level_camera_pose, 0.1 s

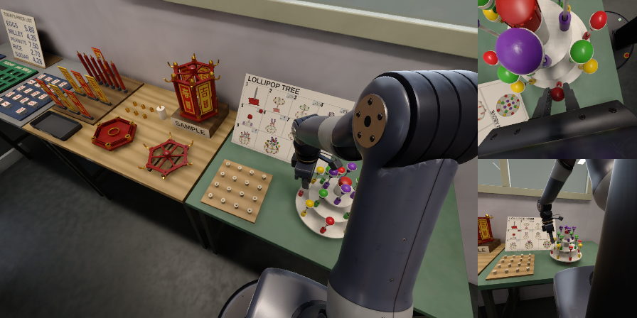R 226 623 381, 21 97 -11, -43 -1 -90, 25. Base. Camera 757, 0 80 61, 100 0 0
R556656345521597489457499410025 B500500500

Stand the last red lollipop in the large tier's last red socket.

R556658345521597489457499410019
